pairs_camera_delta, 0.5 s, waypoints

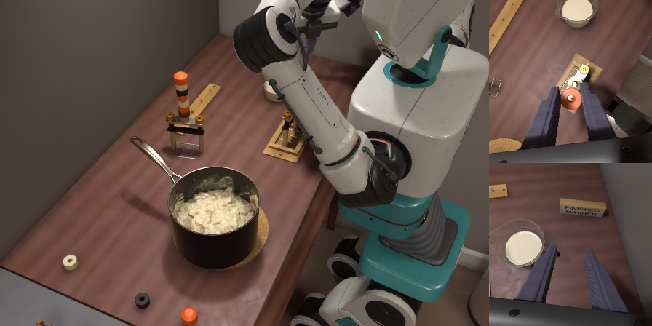R 213 -400 1464, -41 33 85, 67 -51 53, 40. L 129 -254 1216, -9 48 88, 96 -19 20, 29. Base. Camera 941, 0 -72 -69

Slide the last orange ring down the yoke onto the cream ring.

R: position x=+0 y=+0 z=+0 | L: position x=+2 y=-4 z=+23 rotation rx=+0.3 ry=-0.3 rz=+0.3 grip=-29 | base forward=+0 left=+0 turn_left=+0.0
